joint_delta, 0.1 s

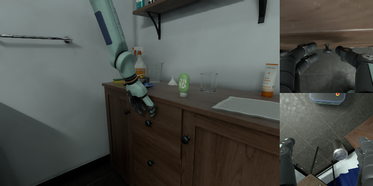R joints -30 33 3 94 -42 77 -68, 532 7 499, 0 0 -100, 0 100 0, 152, tips 0 -92 177, 15 90 178, -15 90 178. L joints 60 43 -4 101 -12 -7 87, 394 764 146, 30 31 -90, 72 -69 0, 44, tips 0 34 177, 15 -32 178, -15 -32 178. Torso joints 523. Camera 462 53 403, -13 97 -22, 99 13 -3

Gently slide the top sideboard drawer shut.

R500501500499500501500500 L505507509479491505494501t500500500i500498501m500500500
